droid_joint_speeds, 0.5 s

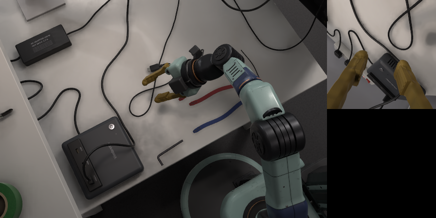R joints 101 42 81 53 58 29, 137 -413 109, 64 -29 -71, -17 85 -50, 40. Torso joints 577. Camera 252 -177 895, -13 -22 -97, -88 48 1

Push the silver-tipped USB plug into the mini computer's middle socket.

[0.24, 0.45, -0.57, -0.04, 0.06, 1.29, 0.60, 0.000]
